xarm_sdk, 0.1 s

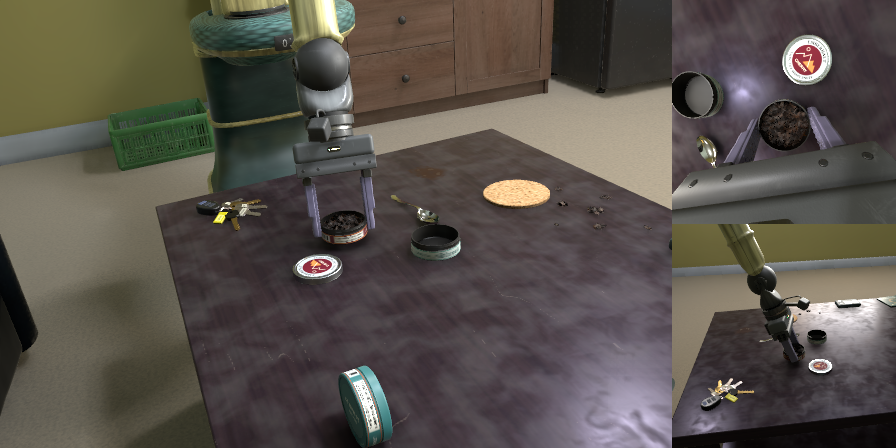R 652 6 27, 35 -5 -94, -13 -99 0, 65. Camera 1437 -159 419, -88 17 -44, 24 96 -11
arm.set_servo_cartesian([652.1, 5.8, 27.0, 179.9, -20.4, -7.7])
arm.set_gripper_position(501)

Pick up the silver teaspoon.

arm.set_servo_cartesian([649.0, 8.2, 18.6, 180.0, -20.4, -7.7])
arm.set_gripper_position(425)
